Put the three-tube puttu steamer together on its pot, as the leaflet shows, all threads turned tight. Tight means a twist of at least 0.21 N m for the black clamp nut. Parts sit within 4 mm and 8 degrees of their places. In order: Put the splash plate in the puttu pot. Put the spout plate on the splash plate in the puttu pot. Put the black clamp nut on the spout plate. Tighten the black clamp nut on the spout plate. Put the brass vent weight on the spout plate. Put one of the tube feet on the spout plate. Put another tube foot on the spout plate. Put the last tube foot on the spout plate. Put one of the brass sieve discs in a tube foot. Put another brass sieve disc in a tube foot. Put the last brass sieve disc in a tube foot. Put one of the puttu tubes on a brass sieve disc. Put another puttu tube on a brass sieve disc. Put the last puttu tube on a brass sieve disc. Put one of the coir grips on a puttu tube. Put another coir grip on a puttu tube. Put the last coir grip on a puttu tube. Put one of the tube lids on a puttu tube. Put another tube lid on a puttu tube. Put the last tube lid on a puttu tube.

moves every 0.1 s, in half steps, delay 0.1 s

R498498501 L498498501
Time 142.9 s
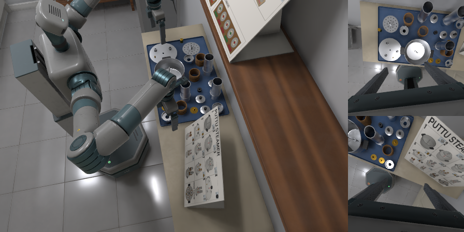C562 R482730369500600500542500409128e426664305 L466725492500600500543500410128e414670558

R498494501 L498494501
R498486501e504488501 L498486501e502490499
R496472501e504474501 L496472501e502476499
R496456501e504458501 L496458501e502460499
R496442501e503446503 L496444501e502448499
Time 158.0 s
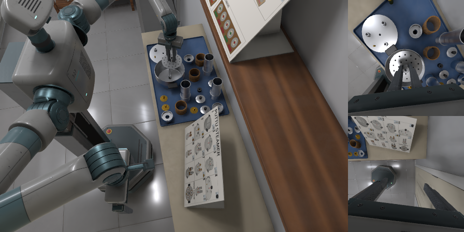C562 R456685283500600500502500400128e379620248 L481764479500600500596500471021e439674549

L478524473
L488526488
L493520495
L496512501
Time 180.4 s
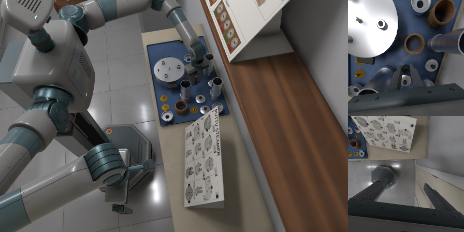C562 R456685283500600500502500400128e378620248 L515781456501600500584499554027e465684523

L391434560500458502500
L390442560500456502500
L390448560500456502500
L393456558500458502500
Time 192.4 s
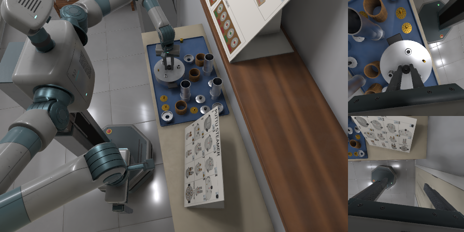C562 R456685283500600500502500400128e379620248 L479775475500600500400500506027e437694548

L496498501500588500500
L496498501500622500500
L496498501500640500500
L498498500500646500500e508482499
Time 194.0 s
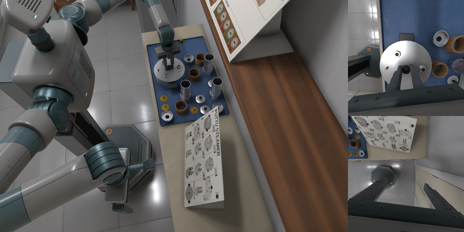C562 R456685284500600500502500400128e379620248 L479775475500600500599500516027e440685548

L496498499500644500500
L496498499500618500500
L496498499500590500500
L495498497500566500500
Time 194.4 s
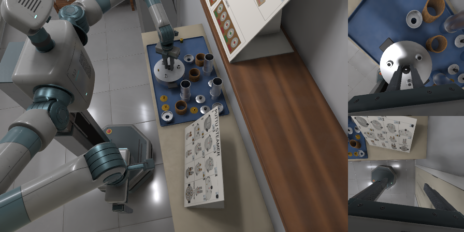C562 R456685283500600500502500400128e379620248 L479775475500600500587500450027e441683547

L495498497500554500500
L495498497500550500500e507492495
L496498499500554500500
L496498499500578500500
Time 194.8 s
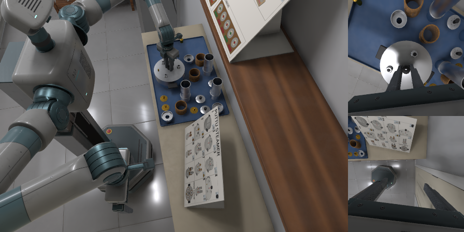C562 R456685284500600500502500400128e379620248 L479775475500600500568500427027e441682547

L496498499500606500500
L496498499500630500500e509482495
L496498499500642500500
L496498499500646500500
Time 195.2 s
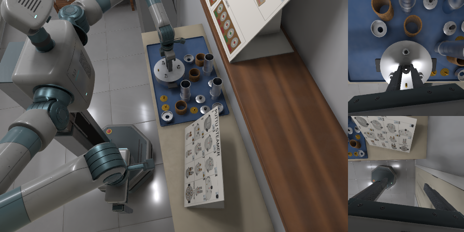C562 R456685283500600500502500400128e379620248 L479775475500600500523500403027e442680547

L496498499500642500500
L496498499500618500500e509488493
L496498499500590500500
L496498499500566500500
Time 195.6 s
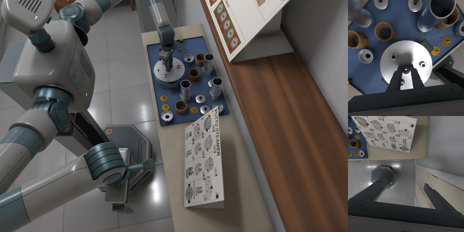C562 R456685283500600500502500400128e378620248 L479775475500600500448500414027e443677546

L496498499500556500500
L496498501500550500500
L496498501500546500500
L496498501500534500500
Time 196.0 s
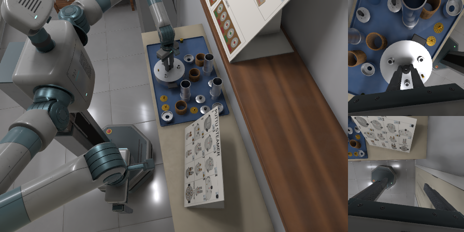C562 R456685283500600500502500400128e379620248 L479775475500600500426500433027e443677546

hold
hold
hold
hold
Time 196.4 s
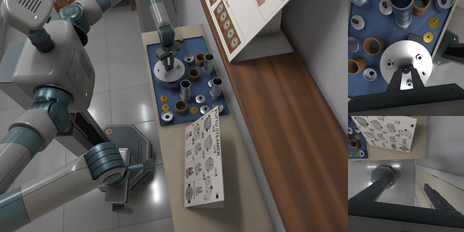C562 R456685283500600500502500400128e379620248 L479775475500600500420500440027e443677546

hold
L496498501500500500511
hold
hold
hold
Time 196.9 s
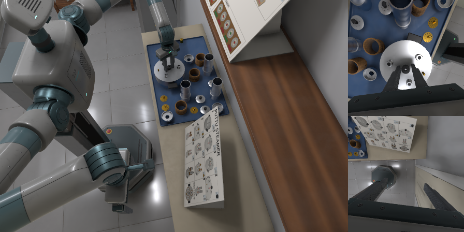C562 R456685283500600500502500400128e379620248 L478775475500600500420500440038e443677546

L498498500500476500500e504496497
L498498500500434500500
L498498500500392500500
L498498500500366500500
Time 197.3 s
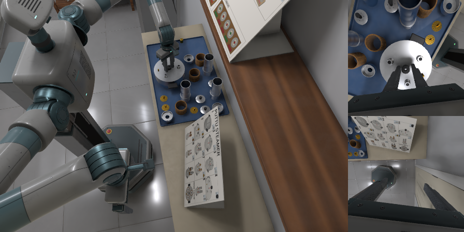C562 R456685283500600500502500400128e379620248 L478775475500600500438500421038e443677546

L498498500500356500500e496514503
L498498502500354500500
L498498500500354500500
L498498500500352500500
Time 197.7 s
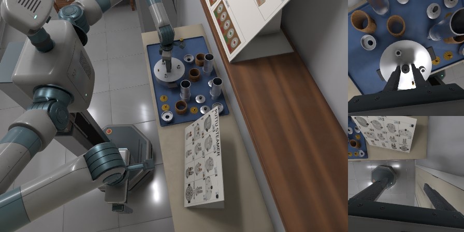C562 R456685283500600500502500400128e379620248 L478775475500600500511500401038e442679547

L498498500500352500500e496512503
L498498500500352500500
L498498502500352500500
L498498502500352500500
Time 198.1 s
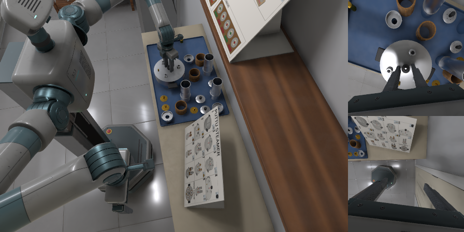C562 R456685283500600500502500400128e379620248 L478775475500600500572500431038e442681547

L498498502500352500500
L498498500500352498500e496516501
L498498500500352498500
L498498500500352500500
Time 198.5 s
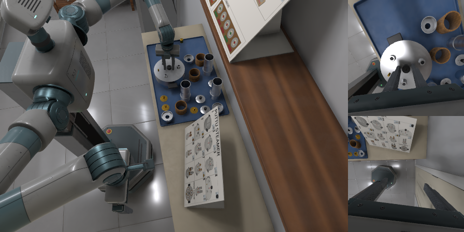C562 R456685283500600500502500400128e379620248 L478775475500600500600500504038e441684547

L498498500500352500500e498512500
L496498501500354500500
L498498502500354500500
L498498500500352500500
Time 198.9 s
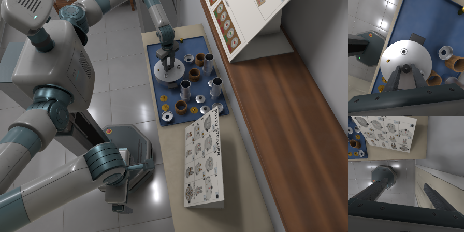C562 R456685283500600500502500400128e379620248 L478775475500600500560500580038e440687548

L498498500500352500500e496516501
L498498500500352500500
L498498500500352500500
L498498502500352500500e496512501
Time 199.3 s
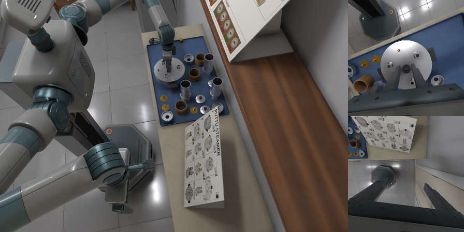C562 R456685283500600500502500400128e379620248 L478775475500600500484500599038e439689548

L498498500500352500500
L498498500500352500500
L498498500502352500500
L498498500502352500500e500514498
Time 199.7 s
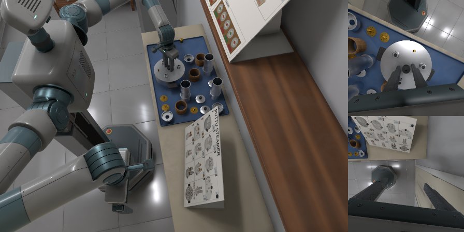C562 R456685283500600500502500400128e379620248 L478775475500600500418500558038e438692548

L498498500502376500500
L498498500500420500500
L498498500500460500500
hold
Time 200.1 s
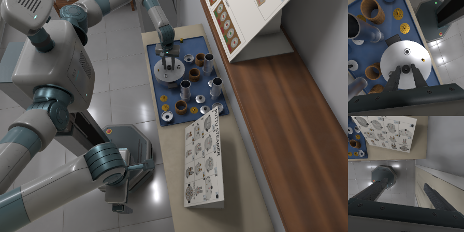C562 R456685283500600500502500400128e379620248 L478774475500600500400500509038e438693548

hold
hold
hold
L498500502500500500476
hold
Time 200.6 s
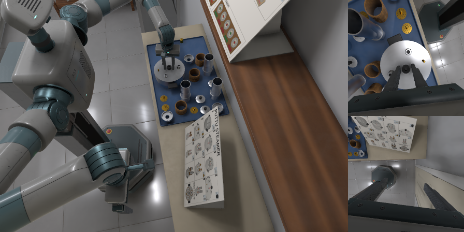C562 R456685283500600500502500400128e379620248 L478774475500600500400500506038e438693548

hold
hold
L496500501500524500500
L496500501500566500500
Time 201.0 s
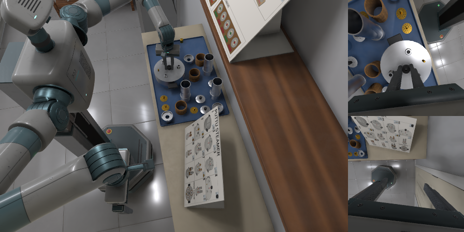C562 R456685283500600500502500400128e379620248 L479774475500600500400500507027e438693548

L496500501500608500500e506488499
L496500501500634500500
L498500500500644500500
L498500500500646500500e506480501
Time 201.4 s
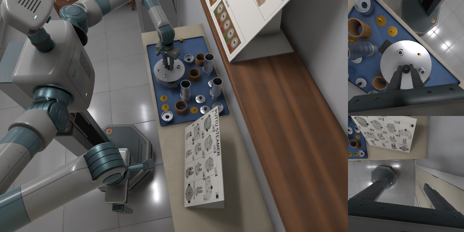C562 R456685283500600500502500400128e379620248 L478774475500600500423500564027e438691548

L498500500500648500500
L498500500500648500500
L498500500500648500500
L498500500500648500500e506484499
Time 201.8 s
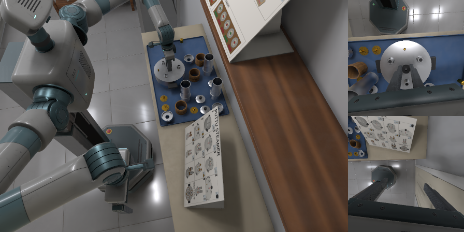C562 R456685283500600500502500400128e379620248 L478774475500600500492500600027e439689548

L498500500500648500500
L498500498500648500500
L498500498500648500500
L498500498500648500500e508484497
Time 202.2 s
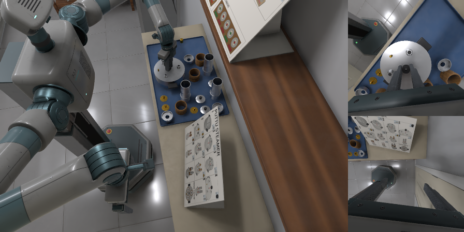C562 R456685284500600500502500400128e379620248 L478774475500600500566500575027e439687548

L498500498500648500500
L498500498500648500500
L497500496500648500500e509484495
L497500496500648500500
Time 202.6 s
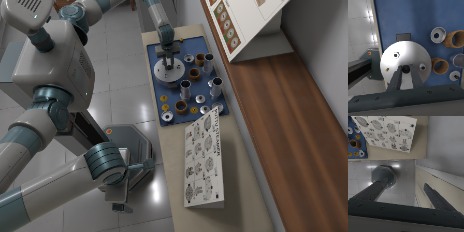C562 R456685284500600500502500400128e379620248 L479775475500600500599500516027e440685548

L497500496500648500500
L495500497500648500500e509484495
L495500497500648500500
L495500497500648500500
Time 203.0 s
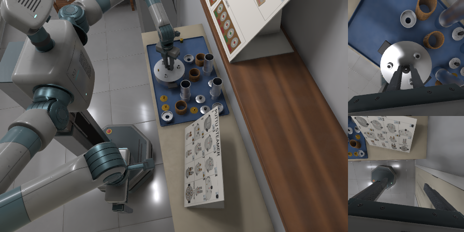C562 R456685284500600500502500400128e379620248 L479775475500600500574500433027e441681547

L495500497500632500500
L495500497500604500500
L494500499500578500500e507488495
L494500499500560500500
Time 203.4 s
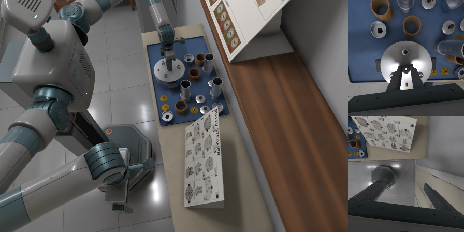C562 R456685283500600500502500400128e379620248 L479775475500600500520500402027e442680547

L494500499500552500500
L494500499500550502500
L494500499500564502500
L494500499500592502500
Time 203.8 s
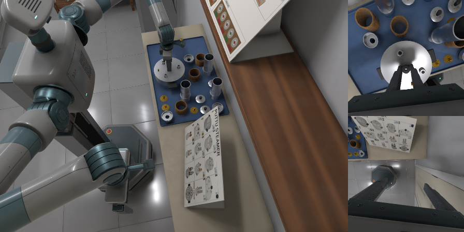C562 R456685283500600500502500400128e379620248 L479775475501600500491500400027e442678547

L494500499500620502500e509486495
L494500499500638500500
L494500499500622500500
L494500501500582500500
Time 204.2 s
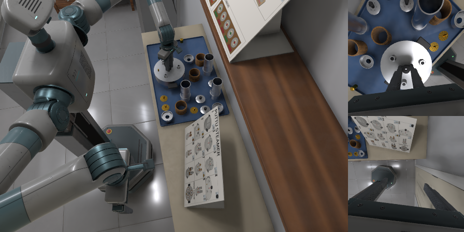C562 R456685283500600500502500400128e378621248 L479775475500600500432500427027e443676546

hold
hold
hold
hold
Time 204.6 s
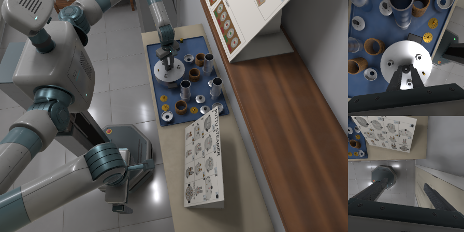C562 R456685283500600500502500400128e378621248 L479775475500600499420500440027e443676546

hold
L498498500500500500500
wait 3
L498498500500498500511
hold
hold
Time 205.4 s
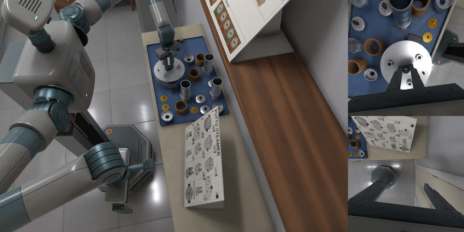C562 R456685283500600500502500400128e378621248 L479775475500600499420500440038e443676546

hold
L498500502500484500500
L496500503500442500500
L496500503500400500500
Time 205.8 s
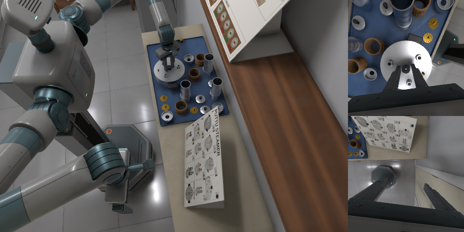C562 R456685283500600500502500400128e379621248 L479775475500600499425500434038e443677546

L496498501500370500500e498514500
L496498501500358500500
L498498500500354500500
L498500500500354500500e498516500
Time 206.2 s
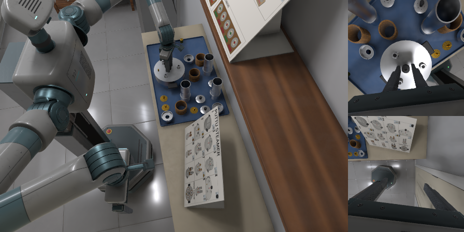C562 R456685283500600500502500400128e379620248 L479775475500600500487500401038e442679547

L496500501500352500500
L498498500500352500500
L498498500500352500500e496516503
L498498502500352500500
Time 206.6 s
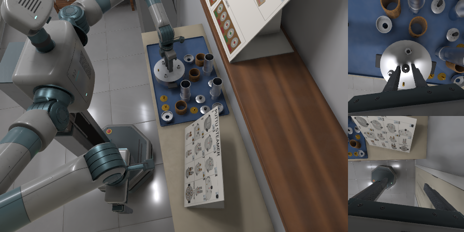C562 R456685283500600500502500400128e379620248 L478775475500600500554500416038e442681547

L498498502500352500500e496512503
L498500500500352500500
L498498500500352498500
L498498500500352498500e496510503
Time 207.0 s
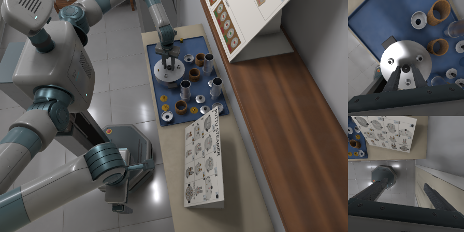C562 R456685283500600500502500400128e379621248 L479775475500600500599500490038e441684547

L496500503500352498500
L498498500500352498500
L498498500500352500500
L498498500500352500500e496512503
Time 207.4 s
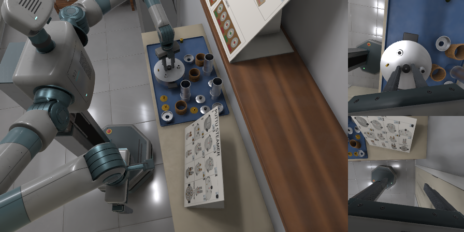C562 R456685283500600500502500400128e379621248 L478775475500600500577500564038e440686548

L498500500500352500500
L498500500500352498500
L498500500500352498500
L498498502500352500500e496514501
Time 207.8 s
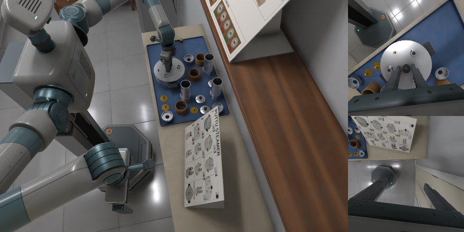C562 R456685283500600500502500400128e379621248 L478775475500600500518500598038e440688548

L498498502500352500500
L498498500500352500500
L498498500500352500500e498516498
L498500500500352500500
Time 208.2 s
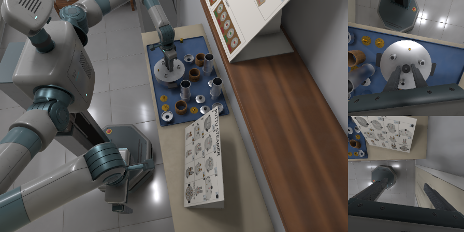C562 R456685283500600500502500400128e379621248 L478775475500600500434500575038e438691548

L498498500500352500500
L498498500500370500500e498514498
L498498500500410500500
hold
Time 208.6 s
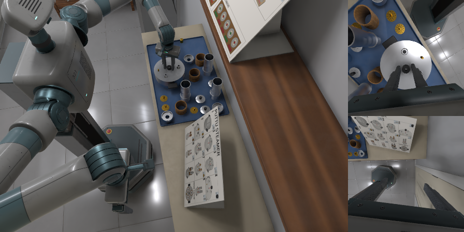C562 R456685283500600500502500400128e379621248 L478774475500600500401500514038e438693548

hold
hold
hold
hold
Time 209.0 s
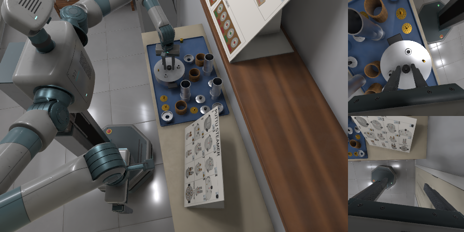C562 R456685283500600500502500400128e379621248 L479774475500600500400500506038e438693548

L496500501500500500476
hold
hold
hold
L496498501500516500500
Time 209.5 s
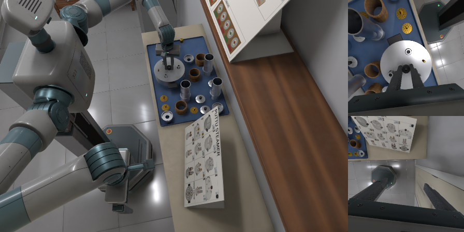C562 R456685283500600500502500400128e379621248 L479775475500600500400500506027e438693548

L496498501500558500500
L496500501500600500500e506486499
L496500501500630500500
L498500500500642500500
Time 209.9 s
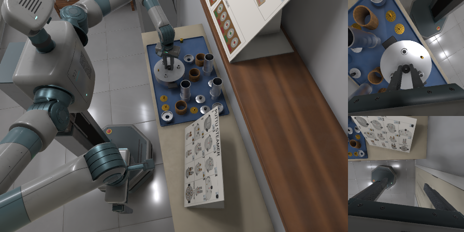C562 R456685283500600500502500400128e379620248 L478775475500600500410500545027e438692548

L498500500500646500500
L498500500500648500500e508484499
L498500500500648500500
L498500500500648500500
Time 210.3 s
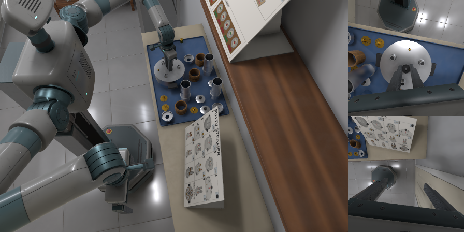C562 R456685283500600500502500400128e379621248 L478775475500600500469500595027e439690548

L498500500500648500500e506484499
L498500500500648500500
L498500500500648500500
L498500498500648500500e508484497
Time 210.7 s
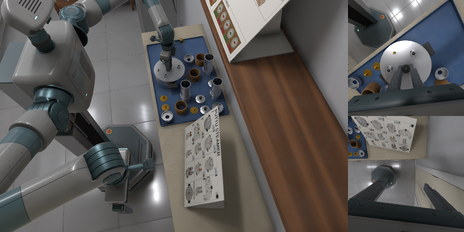C562 R456685283500600500502500400128e379621248 L478775475500600500546500589027e439687548

L498500498500648500500
L498500498500648500500
L498500498500648500500e508482497
L498500498500648500500
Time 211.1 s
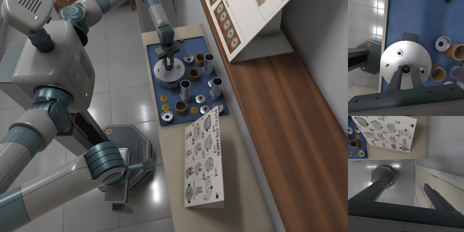C562 R456685284500600500502500400128e379620248 L478775475500600500596499529027e440685548

L498500498500648500500
L498500498500648502500
L496500499500648502500e509486495
L496500499500648502500
